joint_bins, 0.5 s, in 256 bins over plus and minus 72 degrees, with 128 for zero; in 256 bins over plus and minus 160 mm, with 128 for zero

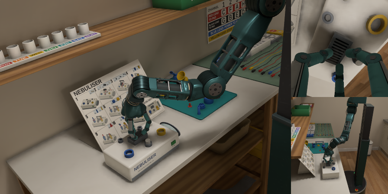R joints -70 31 78 -35 -87 -124, 310 446 120, 1 0 -100, -99 -16 -1, 32, tips 0 -25 152, 20 12 152, -22 13 152. Torso joints 762. Base. Camera -641 886 827, 78 -41 -47, -52 -84 -13

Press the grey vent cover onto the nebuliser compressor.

129 127 129 131 129 124 40 128 130 128 128 129 128 128 128 128 128 128 128 128
